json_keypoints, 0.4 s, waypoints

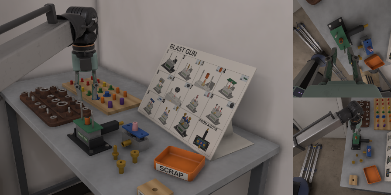R 870 501 167, 0 0 -100, 91 -40 0, 31. Camera 447 -315 522, 58 72 -37, 78 -63 1
{"arm": {"points": [869.8, 501.8, 286.5, 846.7, 511.7, 166.5, 893.2, 491.1, 166.6]}}

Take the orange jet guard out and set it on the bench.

{"arm": {"points": [867.0, 505.3, 209.8, 843.9, 516.1, 89.8, 889.6, 494.0, 89.7]}}
